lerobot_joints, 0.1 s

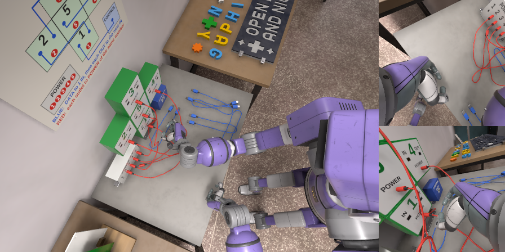R joints 45 8 -11 90 -46 -92 137, 574 -338 112, 72 -32 -61, -45 -89 -6, 12, tips 17 28 106, 17 67 108, 7 43 74, -10 40 66. L joints 75 32 -83 121 42 -70 146, 370 -71 91, -14 -80 -58, -56 -41 72, 12, tips 17 -28 107, 17 -66 108, 6 -44 74, -10 -40 66. Torso joints 441. Base. Camera 479 26 1094, -2 -36 -93, -100 8 -1
{"right_j1.pos": 44.8, "right_j2.pos": 7.5, "right_j3.pos": -11.0, "right_j4.pos": 90.0, "right_j5.pos": -45.9, "right_j6.pos": -91.7, "right_j7.pos": 137.4, "right_grip.pos": 13, "right_thumb_x.pos": 17.2, "right_thumb_y.pos": 27.8, "right_thumb_z.pos": 106.1, "right_index_x.pos": 17.5, "right_index_y.pos": 66.5, "right_index_z.pos": 108.0, "right_middle_x.pos": 6.6, "right_middle_y.pos": 43.5, "right_middle_z.pos": 73.8, "right_ring_x.pos": -9.9, "right_ring_y.pos": 40.4, "right_ring_z.pos": 65.6, "left_j1.pos": 75.1, "left_j2.pos": 32.3, "left_j3.pos": -82.7, "left_j4.pos": 120.9, "left_j5.pos": 42.1, "left_j6.pos": -69.7, "left_j7.pos": 146.3, "left_grip.pos": 13, "left_thumb_x.pos": 17.4, "left_thumb_y.pos": -27.9, "left_thumb_z.pos": 106.7, "left_index_x.pos": 17.3, "left_index_y.pos": -66.2, "left_index_z.pos": 107.9, "left_middle_x.pos": 6.3, "left_middle_y.pos": -43.7, "left_middle_z.pos": 74.1, "left_ring_x.pos": -9.9, "left_ring_y.pos": -40.2, "left_ring_z.pos": 66.2, "t1.pos": 440.9, "forward.pos": 0.0, "left.pos": 0.0, "turn_left.pos": 0.0}

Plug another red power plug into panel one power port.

{"right_j1.pos": 47.7, "right_j2.pos": 9.8, "right_j3.pos": -14.1, "right_j4.pos": 83.5, "right_j5.pos": -45.9, "right_j6.pos": -89.0, "right_j7.pos": 143.1, "right_grip.pos": 13, "right_thumb_x.pos": 17.2, "right_thumb_y.pos": 27.8, "right_thumb_z.pos": 106.1, "right_index_x.pos": 17.2, "right_index_y.pos": 66.8, "right_index_z.pos": 107.9, "right_middle_x.pos": 6.6, "right_middle_y.pos": 43.9, "right_middle_z.pos": 73.5, "right_ring_x.pos": -9.9, "right_ring_y.pos": 41.1, "right_ring_z.pos": 64.9, "left_j1.pos": 75.0, "left_j2.pos": 32.3, "left_j3.pos": -82.8, "left_j4.pos": 120.9, "left_j5.pos": 42.1, "left_j6.pos": -69.6, "left_j7.pos": 146.2, "left_grip.pos": 13, "left_thumb_x.pos": 17.3, "left_thumb_y.pos": -26.9, "left_thumb_z.pos": 106.7, "left_index_x.pos": 17.5, "left_index_y.pos": -66.4, "left_index_z.pos": 108.1, "left_middle_x.pos": 6.3, "left_middle_y.pos": -43.8, "left_middle_z.pos": 74.3, "left_ring_x.pos": -9.9, "left_ring_y.pos": -40.2, "left_ring_z.pos": 65.6, "t1.pos": 441.4, "forward.pos": 0.2, "left.pos": -0.1, "turn_left.pos": 0.0}
